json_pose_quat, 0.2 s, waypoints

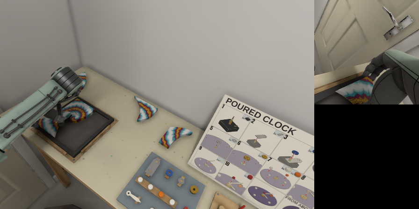R 387 80 52, 14 7 -99, -39 92 1, 69, tips 20 10 149, 31 97 150, 8 100 150, -13 51 68. Base. Camera 101 -402 666, 67 16 -73, 35 -93 12
{"arm": {"position": [0.387, 0.080, 0.052], "rotation": [0.075, -0.197, 0.977, 0.021], "gripper": 0.069, "thumb": [0.020, 0.010, 0.149], "index": [0.031, 0.097, 0.150], "middle": [0.008, 0.100, 0.150], "ring": [-0.013, 0.051, 0.068]}, "base": [0.000, 0.000, 0.000]}

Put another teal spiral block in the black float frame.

{"arm": {"position": [0.388, 0.080, 0.052], "rotation": [0.075, -0.201, 0.976, 0.022], "gripper": 0.054, "thumb": [0.020, 0.020, 0.148], "index": [0.031, 0.094, 0.149], "middle": [0.008, 0.093, 0.149]}}
